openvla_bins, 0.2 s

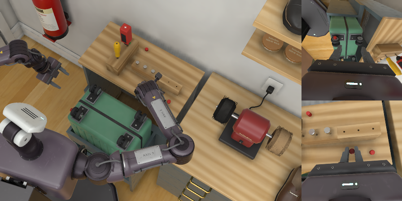R 31 -54 1718, 29 -12 95, 84 51 -20, 17. L -408 -95 1647, 39 38 84, 49 -86 16, 62. Base. Camera 2448, 3 -41 -91

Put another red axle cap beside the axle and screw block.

123 134 134 128 128 126 0 128 128 128 128 128 128 143 128 128 128
